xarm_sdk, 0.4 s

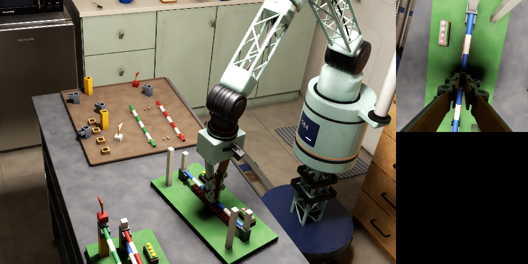R 782 356 81, 1 0 -100, 98 21 1, 11. Base. Camera 1380 1344 1122, -38 -72 -58, -91 41 9
arm.set_servo_cartesian([781.5, 356.1, 81.3, 179.7, 0.2, 102.1])
arm.set_gripper_position(55)
base.move(0.0, 0.0, 0.0)

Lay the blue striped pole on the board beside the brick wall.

arm.set_servo_cartesian([781.5, 356.1, 76.3, 179.7, 0.2, 102.1])
arm.set_gripper_position(0)
base.move(-0.1, 0.0, 0.0)
